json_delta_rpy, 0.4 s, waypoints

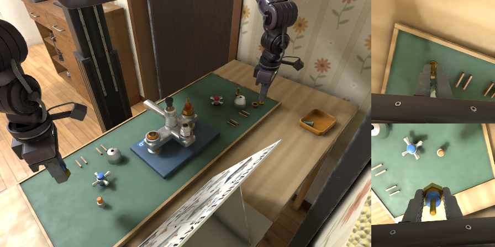R 494 -324 159, 0 0 -100, 97 -23 0, 29. L 533 359 65, 0 0 -100, 37 -93 0, 6. Base. Camera 934 -297 580, -60 45 -66, 62 78 -4

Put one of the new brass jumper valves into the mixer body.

{"right": {"position": {"x": -0.1, "y": -0.8, "z": 0.0}, "rotation": {"roll": 0.1, "pitch": 0.0, "yaw": 0.0}, "grip": 0.01}, "left": {"position": {"x": 34.6, "y": -142.9, "z": 65.2}, "rotation": {"roll": 0.1, "pitch": 0.1, "yaw": 0.0}, "grip": 0.00}, "base": {"forward": 0.0, "left": 0.1, "turn_left": 0.0}}
